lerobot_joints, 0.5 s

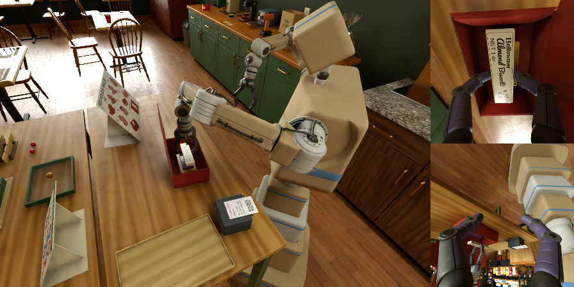R joints 120 62 -119 122 -58 22 -26, 334 -264 174, 0 43 -90, -100 0 0, 66, tips 0 -42 146, 0 41 146. L joints 105 1 -119 63 -70 25 12, 475 135 117, -1 0 -100, 77 64 0, 34, tips 0 26 146, 0 -25 146. Torso joints 501. Base. Camera 90 780 825, 27 -70 -66, -93 -38 2
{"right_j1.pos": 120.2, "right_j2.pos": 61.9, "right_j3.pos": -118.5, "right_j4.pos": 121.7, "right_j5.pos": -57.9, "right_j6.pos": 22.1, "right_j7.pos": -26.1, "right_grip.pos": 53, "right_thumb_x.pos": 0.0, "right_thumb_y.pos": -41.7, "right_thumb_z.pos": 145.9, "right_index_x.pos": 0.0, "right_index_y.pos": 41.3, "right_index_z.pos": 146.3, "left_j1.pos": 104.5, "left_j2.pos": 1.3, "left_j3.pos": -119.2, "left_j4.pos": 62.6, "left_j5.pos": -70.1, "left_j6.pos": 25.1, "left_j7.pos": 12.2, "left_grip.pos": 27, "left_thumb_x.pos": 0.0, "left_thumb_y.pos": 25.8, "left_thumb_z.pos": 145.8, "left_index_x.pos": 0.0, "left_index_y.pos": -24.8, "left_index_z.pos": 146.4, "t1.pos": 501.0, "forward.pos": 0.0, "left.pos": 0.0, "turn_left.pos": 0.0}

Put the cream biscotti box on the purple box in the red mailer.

{"right_j1.pos": 120.1, "right_j2.pos": 61.9, "right_j3.pos": -118.5, "right_j4.pos": 121.7, "right_j5.pos": -57.9, "right_j6.pos": 22.2, "right_j7.pos": -26.0, "right_grip.pos": 53, "right_thumb_x.pos": 0.0, "right_thumb_y.pos": -41.4, "right_thumb_z.pos": 145.9, "right_index_x.pos": 0.0, "right_index_y.pos": 41.1, "right_index_z.pos": 146.3, "left_j1.pos": 103.7, "left_j2.pos": -3.8, "left_j3.pos": -121.9, "left_j4.pos": 53.7, "left_j5.pos": -69.8, "left_j6.pos": 28.6, "left_j7.pos": 9.3, "left_grip.pos": 15, "left_thumb_x.pos": 0.0, "left_thumb_y.pos": 12.2, "left_thumb_z.pos": 141.9, "left_index_x.pos": 0.0, "left_index_y.pos": -5.0, "left_index_z.pos": 139.7, "t1.pos": 501.0, "forward.pos": -0.1, "left.pos": 0.1, "turn_left.pos": 0.0}
